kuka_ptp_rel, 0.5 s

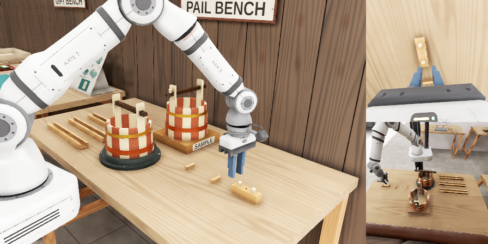R joints 37 46 92 -1 42 -111, 531 -353 75, -1 -1 -100, -97 25 1, 25. Torso joints 506. Base. Camera -257 -725 547, 76 55 -35, 59 -81 1

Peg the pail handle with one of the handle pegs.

PTP_REL {A1 1.31, A2 1.88, A3 -2.06, A4 0.57, A5 0.02, A6 -4.10}
